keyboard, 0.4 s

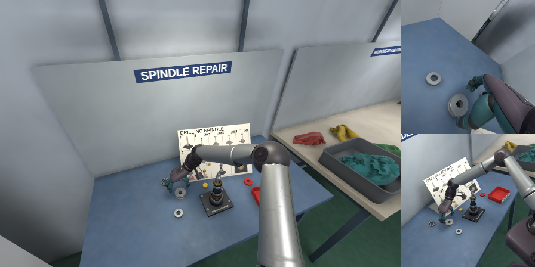R -109 710 504, 0 100 0, -97 0 -25, 69, tips 15 5 125, 23 88 125, 6 89 126, -10 40 65, -22 40 56. Base. Camera 765, 0 58 81, 100 0 0

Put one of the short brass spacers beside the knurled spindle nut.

> r1 middle 0 -4 -1 ring 0 0 1 little 0 0 1
